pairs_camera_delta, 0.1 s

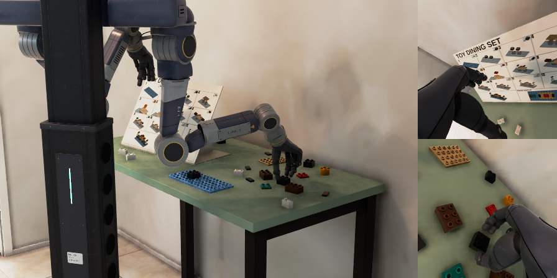R 240 113 2085, 1 97 24, 68 -18 71, 42, tips 15 18 124, 23 75 126, 6 75 125, -10 40 66, -21 39 59. L -226 -210 2326, 1 97 25, -28 24 -93, 96, tips 15 12 123, 21 -106 124, 4 -106 125, -13 -107 122, -28 -104 102. Base. Camera 1413, -1 -97 -24

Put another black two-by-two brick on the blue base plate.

R: position x=+1 y=+8 z=+3 rotation rx=+0.0 ry=+0.0 rz=+0.0 grip=-3 thumb thumb_x=+0 thumb_y=+3 thumb_z=+0 index index_x=+0 index_y=-3 index_z=-1 middle middle_x=+0 middle_y=-1 middle_z=+0 little little_x=+0 little_y=+0 little_z=+0 | L: position x=+0 y=+0 z=+0 rotation rx=+0.0 ry=+0.0 rz=-0.1 | base forward=+0 left=+0 turn_left=+0.0
